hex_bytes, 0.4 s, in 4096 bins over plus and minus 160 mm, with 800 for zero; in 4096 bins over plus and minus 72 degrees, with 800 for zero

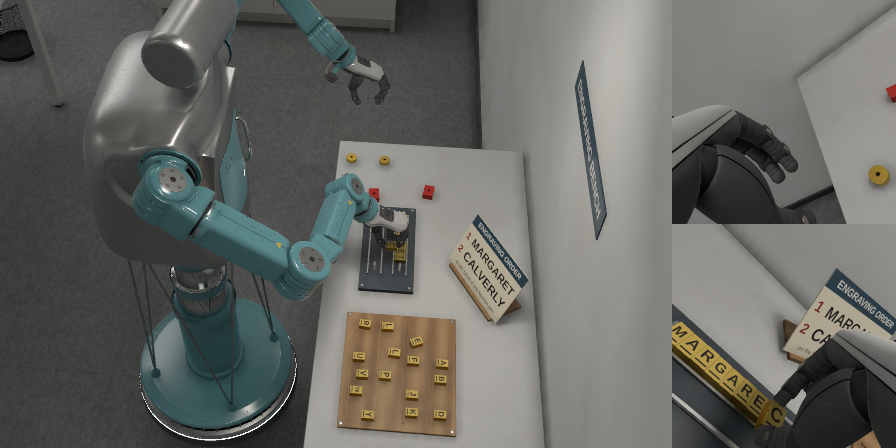R 133 1582 1252, 4 100 0, 100 -4 -7, 11, tips 15 28 124, 16 64 125, 7 44 63. L 82 1468 1633, 0 100 -1, -99 0 -16, 35, tips 15 -22 124, 24 -72 125, 6 -72 125. Base. Camera 2446, 0 77 64, 100 0 0

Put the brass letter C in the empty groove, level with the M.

C456AA8478027FB819FFF800800800800800800800800800800800800800800800A06800800800800800800800800800800800800
